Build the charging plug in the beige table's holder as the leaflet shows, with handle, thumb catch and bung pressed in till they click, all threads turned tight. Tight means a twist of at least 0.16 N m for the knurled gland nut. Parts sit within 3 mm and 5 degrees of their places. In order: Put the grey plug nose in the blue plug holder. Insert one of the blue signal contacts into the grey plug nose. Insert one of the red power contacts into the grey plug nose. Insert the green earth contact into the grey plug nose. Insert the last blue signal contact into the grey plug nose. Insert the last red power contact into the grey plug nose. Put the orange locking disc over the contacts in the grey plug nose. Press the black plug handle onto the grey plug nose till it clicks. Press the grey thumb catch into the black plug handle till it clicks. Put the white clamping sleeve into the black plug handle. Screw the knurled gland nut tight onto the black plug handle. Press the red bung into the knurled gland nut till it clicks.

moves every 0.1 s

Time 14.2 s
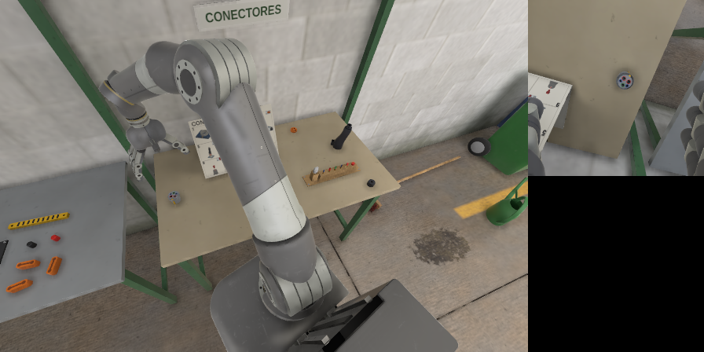C553 R405654384500600500418500443152t500408676i530590678m500590678r470590678e481547333

hold
Ri500503499r500503499
Ri500513494r500513494
Ri500520490r500520490
Ri500528482r500528482
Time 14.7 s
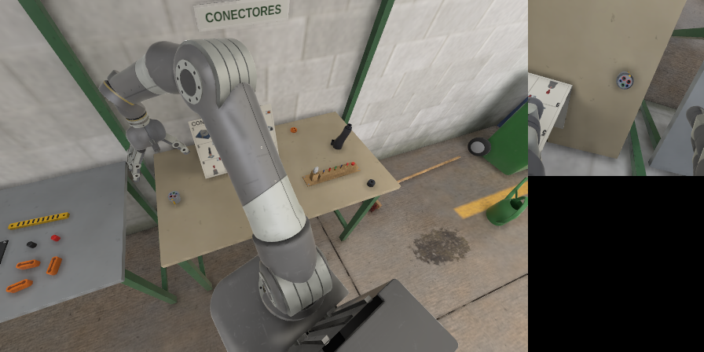C553 R405654384500600500418500443152t500408676i530605671m500590678r470605671e481547333

Ri500522485r500522485
Ri500515489r500515489
Ri500507494r500507494
hold
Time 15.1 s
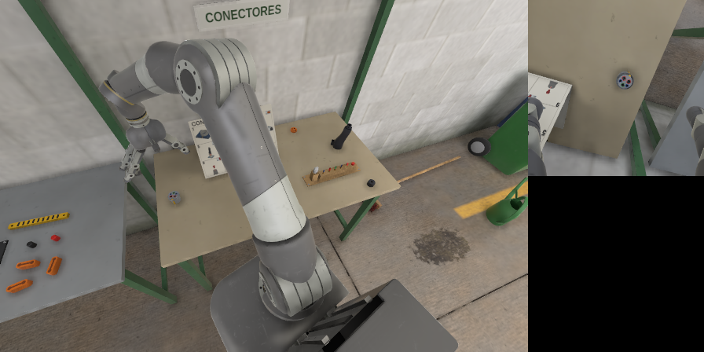C553 R405654384500600500418500443152t500407676i530623659m500590678r470623659e481547333

Rt500501500i500501499m500499500r500501499
R498504501500501500500t500509500m500491500
R495510504500503500500t500512500m500488500
R493518506500507500500t500511500m500489500
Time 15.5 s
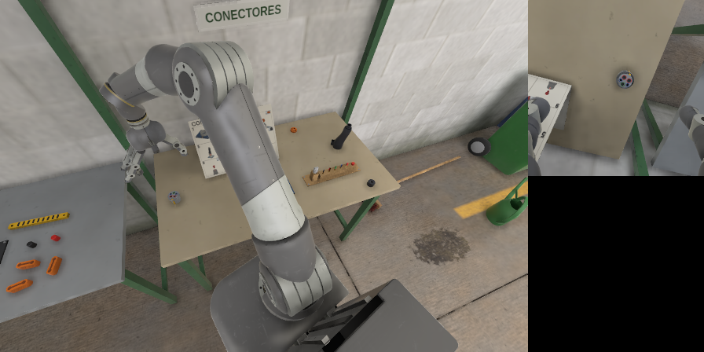C553 R404657385500600500416500446140t500417677i530622659m500580679r470622659e479548334

R492527507500512500500t500509499m500490499
R492532506500515500500t500508499m500489499
R492534505500516500500t500507500m500489500
R494534504500517500500t500507500m500488500
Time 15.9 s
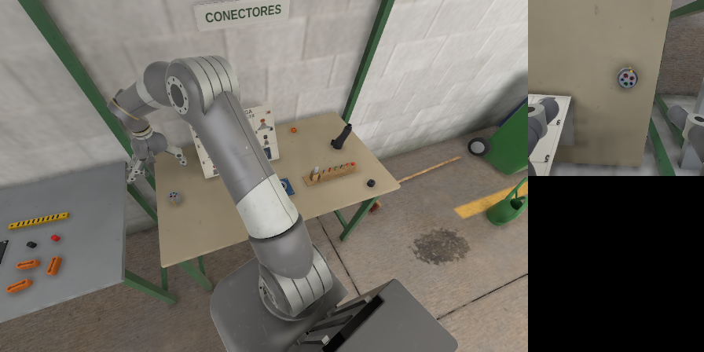C553 R400671387501600499405500468119t500426676i530623659m500567678r470623659e473555338

R495534504501517501500t500507500m500488500
R495533505501517501500t500508500m500495500
R495533504500517500500t500508500m500495500
R495534503500516500500t500508500
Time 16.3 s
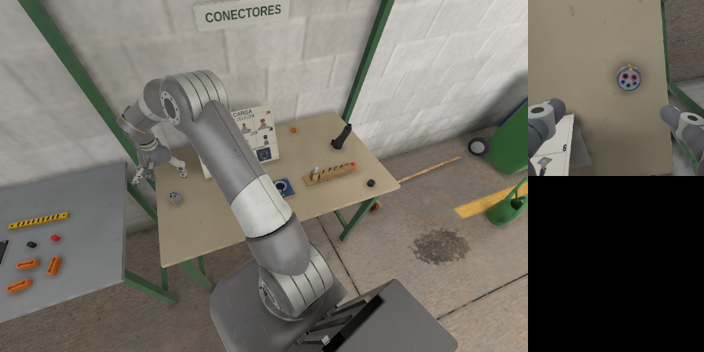C553 R398687389501600499400501494102t500434676i530623659m500559678r470623659e467563341

R496535503501516501500t500509500
R497534502501517501500i500500499m500484499r500500499
R498534502501517500500t500501500i500502498m500499500r500502498
R498534502500515500500t500501500m500502500
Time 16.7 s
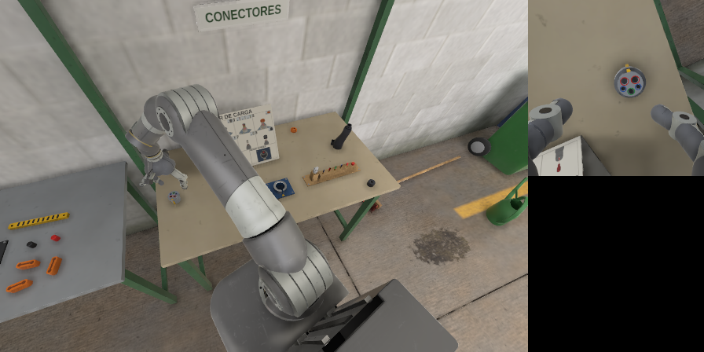C553 R397702390501600500402501521088t500439676i530620661m500551678r470620661e460572344

R498534502500512501500t500501499
R499530501501508501500i500505496r500505496
R500523500501504501500t500502500
R500514500t500501500i500503497r500503497
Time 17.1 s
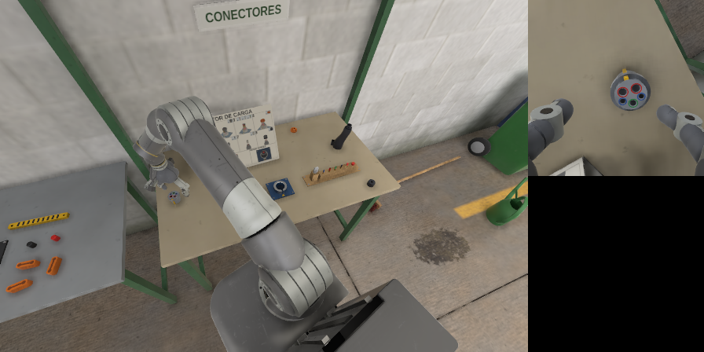C553 R396714391500600500405500531092t500441676i530624657m500556678r470624657e457581346

R500506500500500500500i500501499r500501499
hold
hold
hold
R495502500
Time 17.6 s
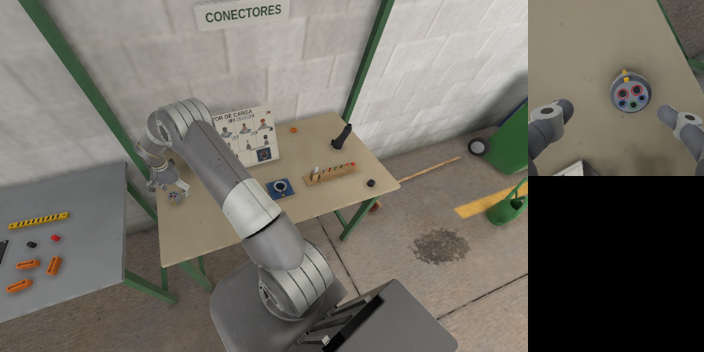C553 R396715391500600500405500531092t500441676i530625657m500556678r470625657e456582346

R490504500
R488505499
R489504500
R494507501
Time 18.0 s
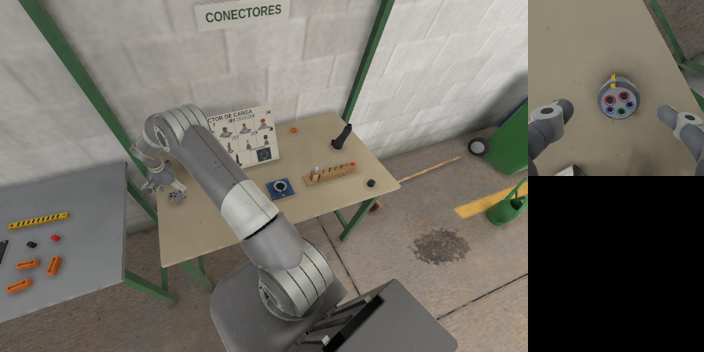C553 R391717391500600500405500531092t500441676i530625657m500556678r470625657e454586346

R499511500
R500513500
R499513500
R500511500
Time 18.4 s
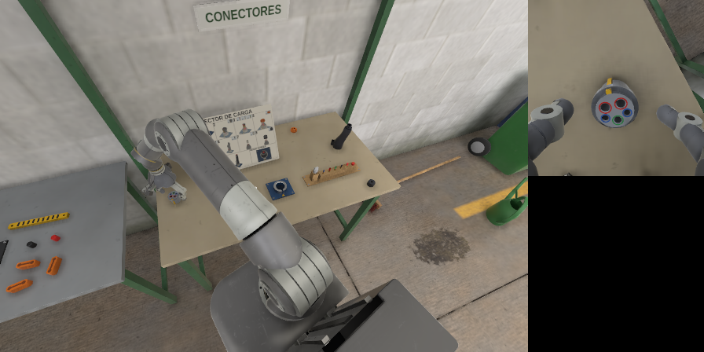C553 R391722391500600500405500531092t500441676i530625657m500556678r470625657e452590346

R501507500
R501503500
hold
R500500500
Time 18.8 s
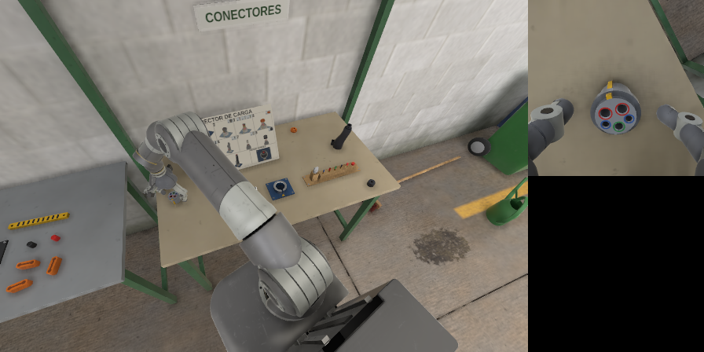C553 R391724391500600500405500531092t500441676i530625657m500556678r470625657e452591347

hold
Rt500504500m500496500
R499500500m500495500
Rt500504500m500495500
Rt500505500m500495500
R500500500m500495500
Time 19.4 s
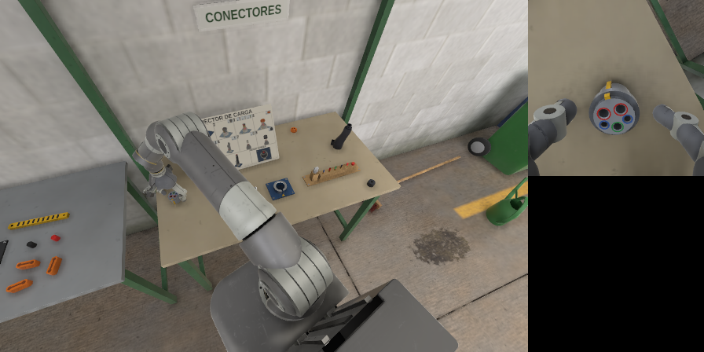C553 R391725391500600500405500531083t500445676i530625657m500551678r470625657e452591347

Rt500505500m500495500
Rt500505500m500495500
Rt500505500m500495500
Rt500505500m500495500
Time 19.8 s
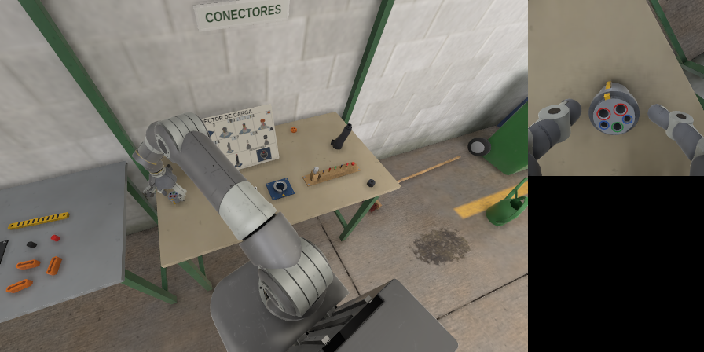C553 R391725391500600500405500531072t500450676i530625657m500545678r470625657e452591347

Rt500505500m500495500
Rt500505500m500495500
Rt500505500m500495500
Rt500505500m500495500
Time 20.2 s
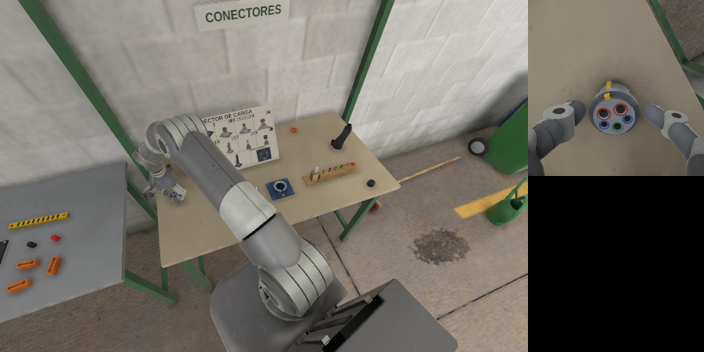C553 R391725391500600500405500531061t500456676i530625657m500540678r470625657e452591347

Rt500505500m500495500
Rt500505500m500495500
Rt500505500m500495500
Rt500505500m500495500
